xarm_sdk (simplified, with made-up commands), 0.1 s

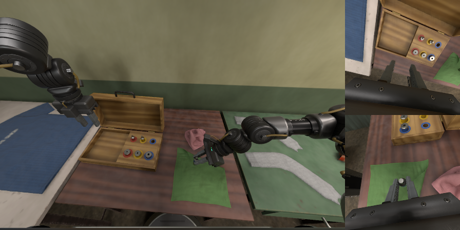R 373 -117 89, -2 64 -77, 100 2 0, 20. L 436 329 283, 0 0 -100, 0 -100 0, 40. Base. Head 0 45. Camera 132 0 633, 71 0 -71, 0 -100 0
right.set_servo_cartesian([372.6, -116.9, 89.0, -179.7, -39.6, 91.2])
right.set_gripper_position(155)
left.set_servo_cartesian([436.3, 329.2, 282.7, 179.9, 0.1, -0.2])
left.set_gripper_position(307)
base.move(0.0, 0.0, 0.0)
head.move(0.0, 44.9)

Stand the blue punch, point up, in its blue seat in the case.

right.set_servo_cartesian([401.7, -65.5, 95.5, -180.0, -39.7, 87.9])
right.set_gripper_position(117)
left.set_servo_cartesian([436.1, 329.3, 282.8, 179.8, 0.1, -0.2])
head.move(0.1, 45.0)
